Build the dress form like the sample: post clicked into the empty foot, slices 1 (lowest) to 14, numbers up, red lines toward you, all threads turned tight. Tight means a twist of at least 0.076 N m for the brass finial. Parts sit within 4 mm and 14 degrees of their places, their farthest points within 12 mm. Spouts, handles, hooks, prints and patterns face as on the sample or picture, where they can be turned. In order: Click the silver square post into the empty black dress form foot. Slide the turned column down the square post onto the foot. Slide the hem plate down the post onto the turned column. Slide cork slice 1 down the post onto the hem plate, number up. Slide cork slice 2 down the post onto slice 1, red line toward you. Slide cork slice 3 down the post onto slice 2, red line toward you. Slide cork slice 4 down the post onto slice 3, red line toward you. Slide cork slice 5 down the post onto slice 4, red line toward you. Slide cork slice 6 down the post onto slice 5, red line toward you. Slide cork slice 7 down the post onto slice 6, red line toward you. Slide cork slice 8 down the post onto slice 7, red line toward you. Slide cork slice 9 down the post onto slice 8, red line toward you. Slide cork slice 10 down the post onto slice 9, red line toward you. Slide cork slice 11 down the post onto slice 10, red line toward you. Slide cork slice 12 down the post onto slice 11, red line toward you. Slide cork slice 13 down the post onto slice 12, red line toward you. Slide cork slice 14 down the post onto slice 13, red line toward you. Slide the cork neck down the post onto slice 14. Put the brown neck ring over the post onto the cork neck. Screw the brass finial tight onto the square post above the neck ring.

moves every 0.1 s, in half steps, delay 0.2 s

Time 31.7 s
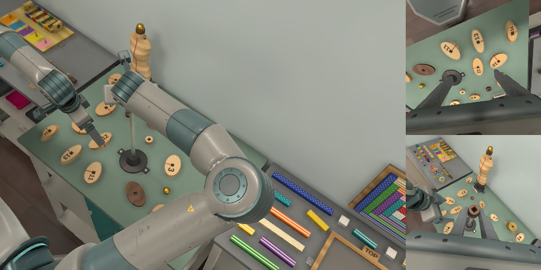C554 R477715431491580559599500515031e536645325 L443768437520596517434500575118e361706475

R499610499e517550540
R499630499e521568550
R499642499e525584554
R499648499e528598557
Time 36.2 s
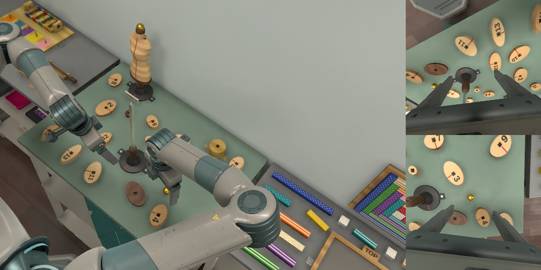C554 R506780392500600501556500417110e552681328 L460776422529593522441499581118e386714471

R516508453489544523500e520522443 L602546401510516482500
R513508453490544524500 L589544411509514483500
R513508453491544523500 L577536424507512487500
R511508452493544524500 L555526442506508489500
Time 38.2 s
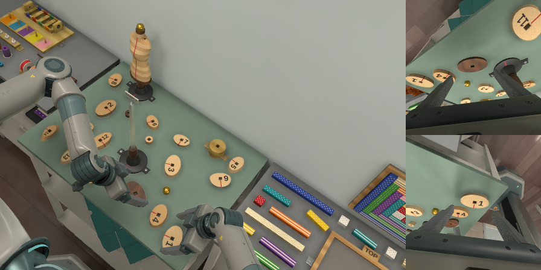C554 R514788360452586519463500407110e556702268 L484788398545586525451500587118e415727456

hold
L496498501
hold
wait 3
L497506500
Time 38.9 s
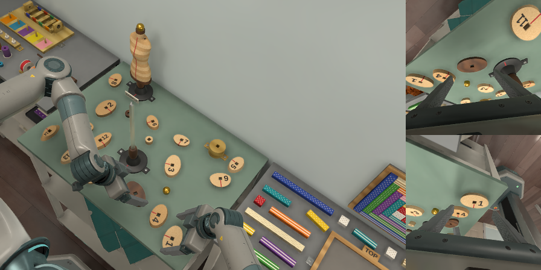C554 R514788360452586519463500407110e556702268 L484788398545586525451500587118e415727456

L497516500
L497534500
L497546500
L496546499
L496538499
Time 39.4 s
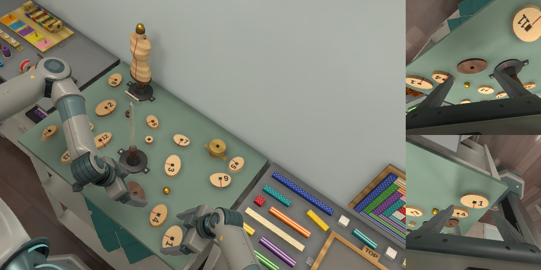C554 R514788360452586519463500407110e556702268 L484790398545586525451500587118e414728456

L497522500
L497512500
hold
hold
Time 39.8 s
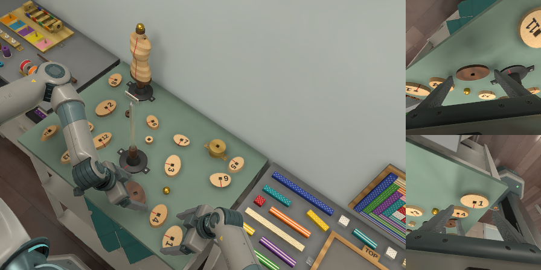C554 R514788360452586519463500407110e556702268 L484797398545586525451500587118e414733456

hold
L499498499500500500475
hold
hold
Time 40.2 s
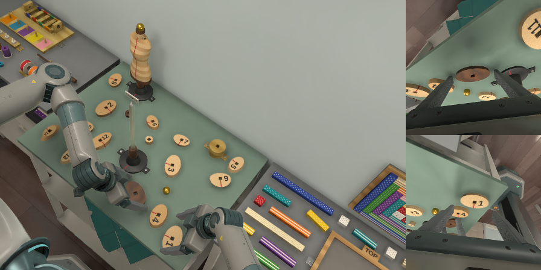C554 R514788360452586519463500407110e556702268 L484798398545586525451500587118e413733455

hold
L497490500
L497476500500500500496
L497450500500498500500
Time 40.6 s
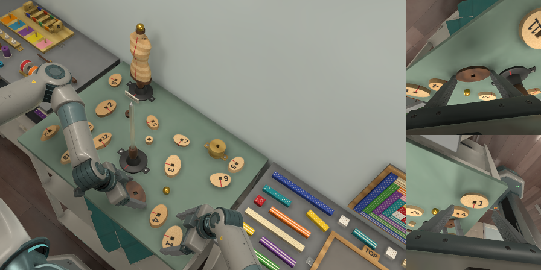C554 R514788360452586519463500407110e556702268 L484798398545586525451500587096e414733455

L497416500501494499500
L497386500501490499500
L499364499500486500500
L497354500500484500500e531384497
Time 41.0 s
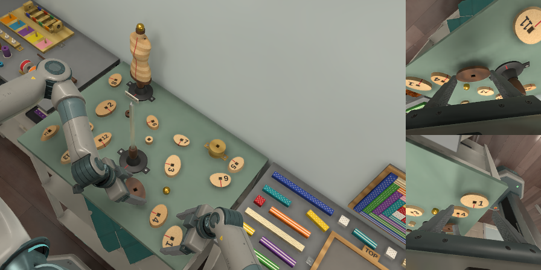C554 R514788360452586519463500407110e556702268 L484789398544586526450500586096e415729456

Re500502503 L497348500500484500500e528356494
Re500494506 L496346501500482500500e520326492
L496346504500482500500e509326486
L494346508500480500500e494318480
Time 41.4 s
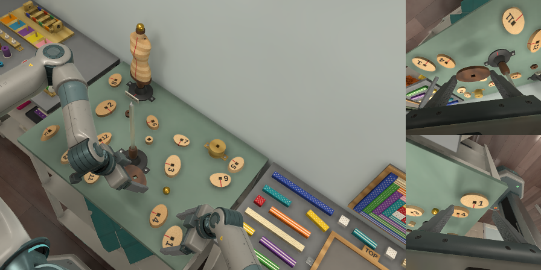C554 R514788360452586519463500407110e556702268 L484767398542586529443500582096e419712455

L494348511500480500500e483338480
L493348516500480500500e475360480
L491348523500480500500e462364479
L490352535500480500500e446370483
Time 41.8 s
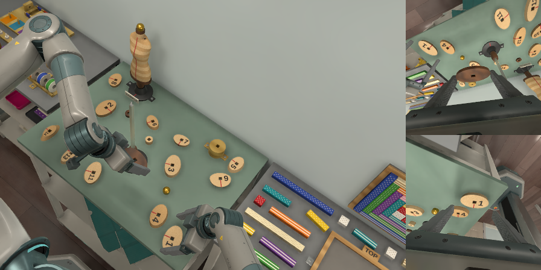C554 R514788360452586519463500407110e556701268 L484743400539586534435500576096e420685453

L487360555500480500500e434390493
L483382579500482500500e424426511
L479412606501482499500
L477446619501484499500
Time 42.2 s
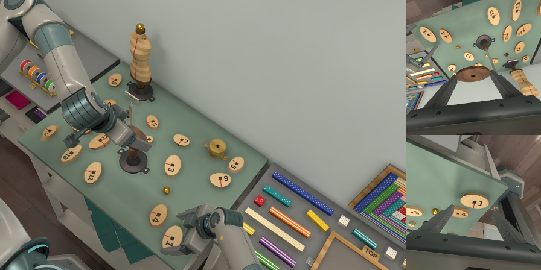C554 R514788360452586519463500407110e556701268 L483721406534586538427500568096e412664450

L477476616501486499500
L480496596
L484504569500494500500
L489504542
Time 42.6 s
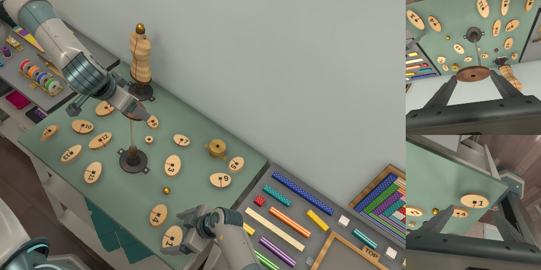C554 R514788360452586519463500407110e556701268 L480712424532586540421500562096e400660455

L493502521
hold
hold
hold
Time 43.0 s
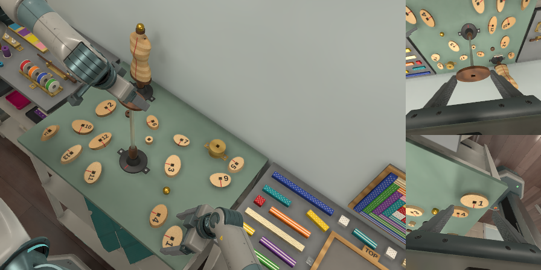C554 R514788360452586519463500407110e556701268 L479713431531586541420500560096e394663459

hold
R497506500 L496506499
R496516499 L494516497
R496534499 L496526499
R496546499 L496532499
R497546500 L497544500
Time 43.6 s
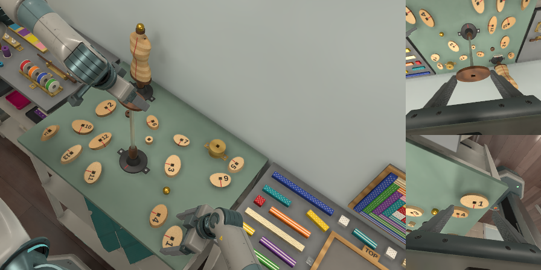C554 R514789360452586519463500407110e556701268 L478714431531586541420500560096e395663459

R497536500 L496558499
R497522500 L496584499
L496608499
R499504499 L497628500
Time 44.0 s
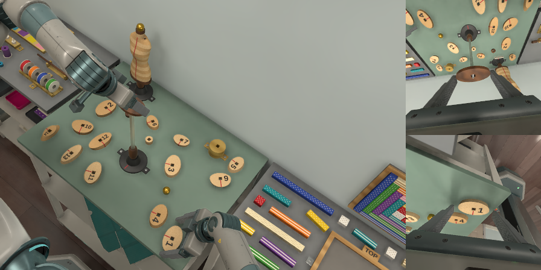C554 R514796360452586519463500407110e557704270 L479721431531586541420500560096e395667461

L497640500
L496644499
L496646499
R497498500 L496640499
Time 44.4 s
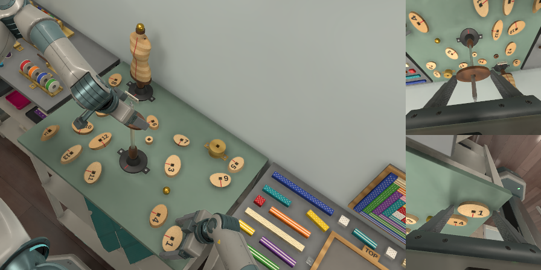C554 R514797360452586519463500407110e557704270 L479739431531586541420500560096e398678463

L496632499
L496614499
L496594499
L496568499
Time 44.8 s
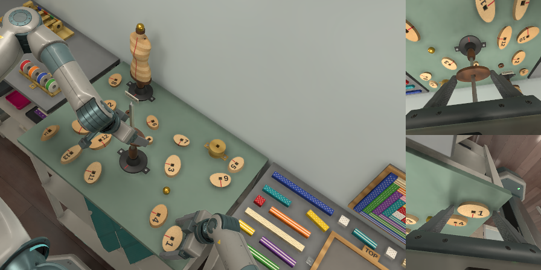C554 R514798360452586519463500407110e557704270 L479762431531586541420500560096e401693465

L496544499
L496524499
L497510500
hold
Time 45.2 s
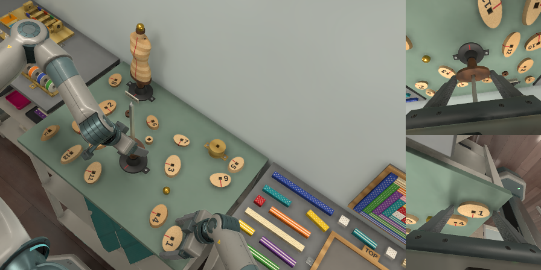C554 R514798360452586519463500407110e557704270 L478775431531586541420500560096e402702466

R497498500500500500466 L497500500500500500516
hold
hold
hold
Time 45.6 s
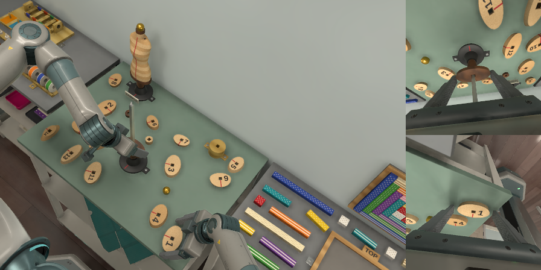C554 R514798360452586519463500407104e557704270 L478776431531586541420500560096e402703466

hold
hold
L489492489e504490499
Re500500503 L477484474
L456472453
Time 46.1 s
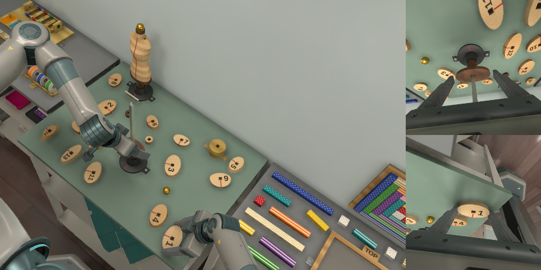C554 R514798360452586519463500407087e557704270 L478776431531586541420500560112e402703466

L434464439500498500500
L421462449497490503500
R497496500 L417468470493478504500
R497484500 L426480497490466507500
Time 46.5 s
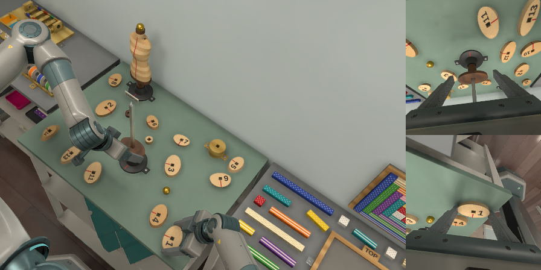C554 R514798360452586519463500407087e557704270 L472772424531586541420500560112e403701465

R496468501500498500500 L438490514486458508500e477486508
R493438510500490500500e500478511 L449496525483452508500e475470508
R486410520500482500500e506464525 L458500531483450508466e469464511
R477386537500472500500e508450554 L463500534482450507500
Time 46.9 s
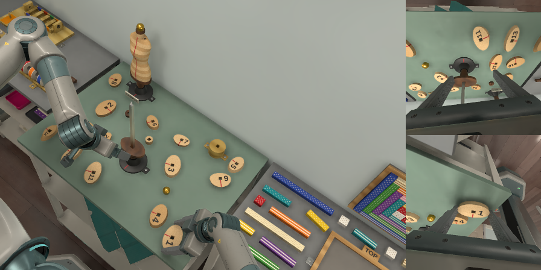C554 R513795360452586519463500407087e557704270 L461769423521589541411500545112e401699466

R469376548500464500500e510444578 L467504535480450506500
R465374558500458500500 L470504535480450503500
R462374564500454500500 L473504535482450501500
R459376566500454500500 L473504535482450501500
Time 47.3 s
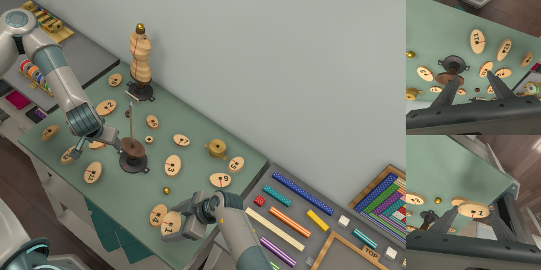C554 R511778366450586512477500403087e558698276 L455770428507593535402500519078e396695468

R456378569500452500500 L476504535482450499500
R456378569500450500500 L477506534482450499500
R456378572500450500500e478438634 L479506535480450497500
R456378572500450500500e469434636 L482508535482450496500
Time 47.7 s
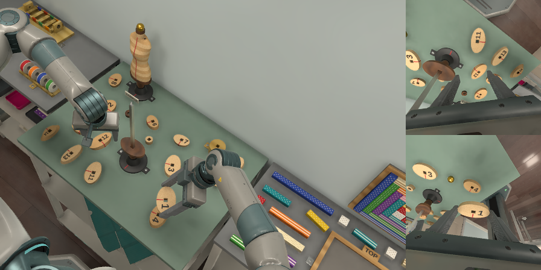C554 R505759376449586499503500400087e558688293 L452771434498597526400500492078e389697470

R456380572501450501500e462438634 L482508535482450493500
R455380571499450501500e453440634 L483508534482450493500
R455382573500450500500e443442636 L484508535483450491500
R452386576500450500500e435446638 L487508535484450490500
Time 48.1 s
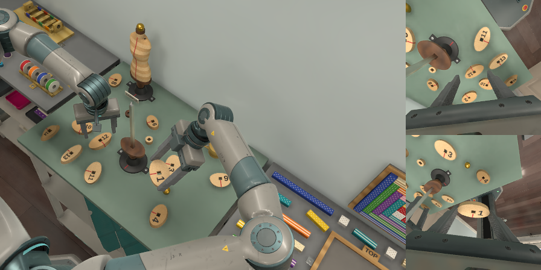C554 R499741388451586485530500405087e554678313 L449772440494599514406500465078e381701473

R452394582500450500500e423452641 L489508534484450490500
R446404590500452500500 L489508534484450487500
R442418597500454500500 L491508534486450486500
R438434605500456500500 L493508535486450486500
